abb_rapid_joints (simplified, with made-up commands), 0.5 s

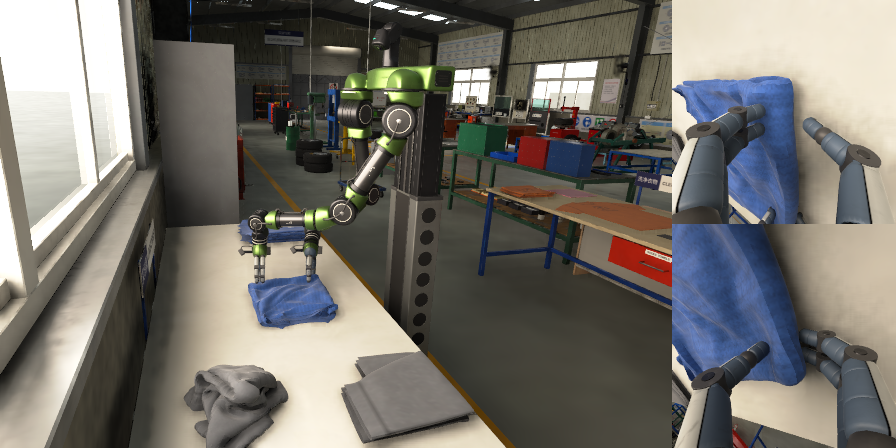R joints -27 -20 100 65 -43 102, 347 35 25, 15 40 -90, -31 -85 -43, 32, tips 0 -25 145, 12 24 146, -12 24 146. L joints -30 23 61 8 -82 109, 542 18 31, 9 52 -85, -15 -84 -53, 41, tips 0 30 146, 12 -28 147, -12 -29 146. Torso joints 718. Base. Camera 775 1640 746, -30 -91 -28, -95 31 3
T_ROB_R: MoveAbsJ [-27.0,-20.2,100.0,64.6,-43.2,101.7], v10, fine, tool0;
T_ROB_R: g_MoveTo 31.8;
T_ROB_R: Set_thumb [0.0,-24.8,145.2];
T_ROB_R: Set_index [11.5,24.1,146.1];
T_ROB_R: Set_middle [-11.5,24.0,146.4];
T_ROB_L: MoveAbsJ [-30.0,23.1,61.3,7.6,-81.6,109.0], v10, fine, tool0;
T_ROB_L: g_MoveTo 41.2;
T_ROB_L: Set_thumb [0.0,29.8,145.6];
T_ROB_L: Set_index [11.5,-28.4,146.5];
T_ROB_L: Set_middle [-11.5,-28.5,146.5];
Set_torso [717.8];
Set_base [0.0,0.0,0.0];

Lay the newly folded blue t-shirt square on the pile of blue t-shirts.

T_ROB_R: MoveAbsJ [-27.0,-20.2,99.9,64.7,-43.2,101.6], v10, fine, tool0;
T_ROB_R: g_MoveTo 33.0;
T_ROB_R: Set_thumb [0.0,-24.9,145.0];
T_ROB_R: Set_index [11.5,24.4,146.1];
T_ROB_R: Set_middle [-11.5,26.0,147.4];
T_ROB_L: MoveAbsJ [-28.5,21.8,63.2,7.7,-82.4,107.5], v30, fine, tool0;
T_ROB_L: g_MoveTo 42.2;
T_ROB_L: Set_thumb [0.0,30.6,145.5];
T_ROB_L: Set_index [11.5,-28.8,146.6];
T_ROB_L: Set_middle [-11.5,-28.9,146.5];
Set_base [0.0,-0.3,0.0];
